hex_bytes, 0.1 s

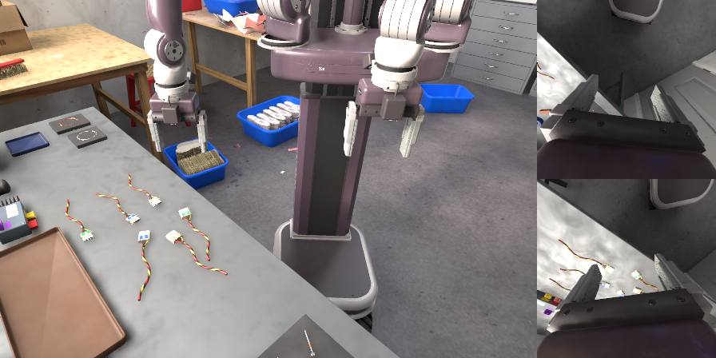R -201 415 699, 0 100 0, 100 0 -4, 94. L 202 328 546, 0 100 0, 100 0 -4, 94. Camera 542, 0 59 81, 100 -1 0

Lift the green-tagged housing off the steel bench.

7FF7FE8928008008000007FE7FE897800800800000
